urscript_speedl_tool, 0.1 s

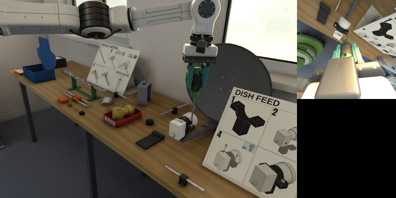R 158 230 667, 0 100 0, 100 0 -1, 33. Base. Camera 526, 1 39 92, 100 -2 0

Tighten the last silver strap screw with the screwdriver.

speedl(in_tool([-0.001, -0.001, 0.023, 0.00, 0.01, -0.21]), a=5)
rq_move(255)
set_base([0.000, 0.000, 0.00])
